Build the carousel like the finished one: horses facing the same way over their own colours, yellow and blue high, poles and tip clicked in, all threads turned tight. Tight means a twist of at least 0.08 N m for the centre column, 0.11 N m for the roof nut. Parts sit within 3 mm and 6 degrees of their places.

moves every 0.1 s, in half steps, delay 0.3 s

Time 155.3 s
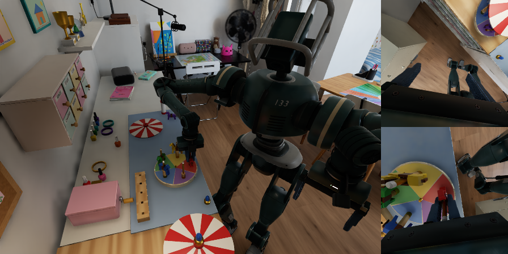C536 R499671423499600499597501524016e466611491 L582623327501600500429500571110e656563334

hold
R500492500
R500480500
R499460498
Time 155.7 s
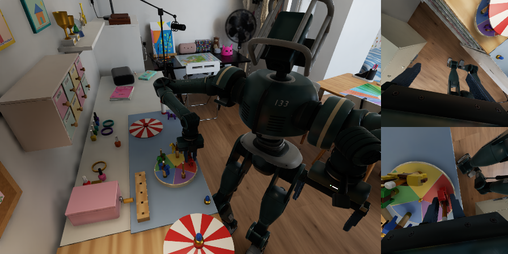C536 R499671423499600499597501524028e466611491 L582623326501600500429500571110e656563334

R499436498e496466498
R498426504500500500507
R496432512500502500500
R489448531500508500500
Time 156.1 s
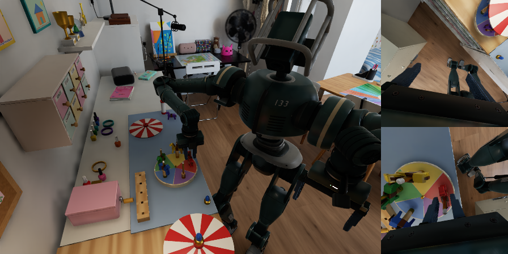C536 R499667423499600499597501524028e465609491 L582623326501600500429500571110e656563334

R477460557502516499500
R466472573502524499500
R458484573500532500500
R455492568501536502500
